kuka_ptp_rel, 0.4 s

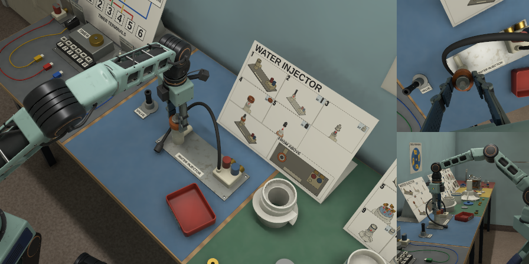R joints 53 49 37 71 -29 70 -161, 543 -323 116, 0 1 -100, -56 -83 -1, 48. Torso joints 280. Base. Camera -175 -672 1149, 55 21 -81, 37 -93 0

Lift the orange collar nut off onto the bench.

PTP_REL {A1 0.01, A2 -0.60, A3 -0.13, A4 0.03, A5 0.43, A6 0.30, A7 0.61}
GRIP(39.1)
